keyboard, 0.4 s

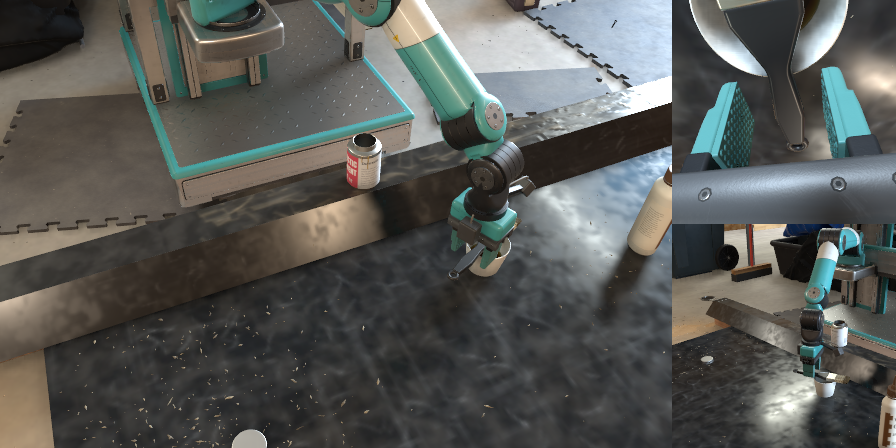R 239 793 704, -1 100 0, 74 0 -68, 49. Camera 957, 0 72 69, 100 0 0

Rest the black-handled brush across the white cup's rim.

> a12 r54 w10
